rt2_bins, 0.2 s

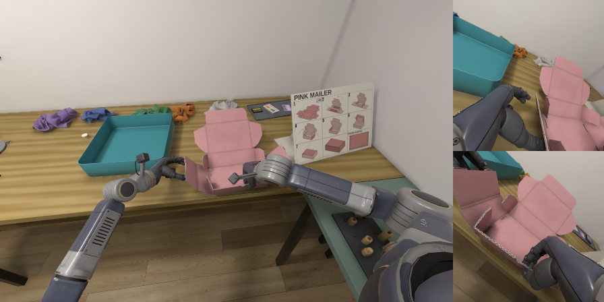R 502 -170 41, 0 0 -100, 100 6 0, 0, tips 15 37 123, 22 51 125, 6 51 123, -10 43 56, -22 42 51. L 595 57 69, 11 -87 -47, -98 -18 12, 83, tips 14 3 125, 24 -95 126, 7 -95 125, -10 -40 66, -21 -39 59. Base. Head -10 43. Camera 111 -14 604, 71 -13 -69, -18 -98 0

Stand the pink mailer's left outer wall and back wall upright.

0 128 128 128 128 128 128 255 128 128 128 128 128 128 128 128 128 128 128 128 128 128 128 139 109 125 116 152 122 41 129 127 128 128 128 128 128 128 128 128 128 128 128 128 128 128 128 128 128 128
